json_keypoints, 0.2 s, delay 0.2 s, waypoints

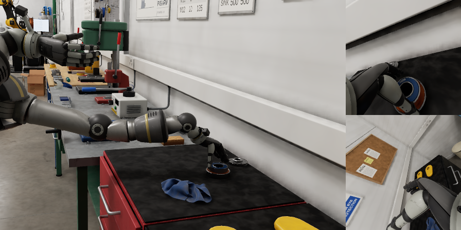R 625 59 484, 51 85 14, 84 -44 -32, 81, tips 13 -10 103, 18 89 104, 3 90 105, -11 90 102, -24 88 86. L 837 558 48, 35 -7 -93, -36 -93 -6, 81, tips 13 11 103, 18 -88 105, 4 -89 105, -11 -90 102, -23 -86 87. Camera 1230 -726 525, -41 89 -22, 90 42 4
{"right": {"points": [564.5, -43.6, 466.3, 583.0, 80.9, 499.6, 667.3, 36.2, 467.8], "thumb": [12.5, -10.4, 103.3], "index": [17.7, 89.0, 104.3], "middle": [3.3, 89.6, 105.3], "ring": [-10.5, 89.9, 102.2], "little": [-23.7, 87.8, 85.8]}, "left": {"points": [794.8, 567.2, 159.8, 818.3, 511.4, 44.6, 854.7, 605.0, 50.6], "thumb": [12.7, 10.8, 103.1], "index": [17.8, -88.3, 104.5], "middle": [3.6, -89.0, 105.4], "ring": [-11.0, -90.1, 102.0], "little": [-23.1, -86.2, 86.6]}}

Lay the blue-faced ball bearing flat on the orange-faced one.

{"right": {"points": [563.3, -43.6, 467.1, 582.2, 80.9, 499.7, 666.4, 35.8, 467.9]}, "left": {"points": [790.3, 564.8, 195.7, 813.8, 509.0, 80.6, 850.2, 602.6, 86.6], "thumb": [12.8, 11.1, 103.6], "index": [18.0, -88.3, 105.0], "middle": [3.0, -88.6, 105.3], "ring": [-10.9, -90.4, 102.0], "little": [-23.5, -88.2, 85.2]}}
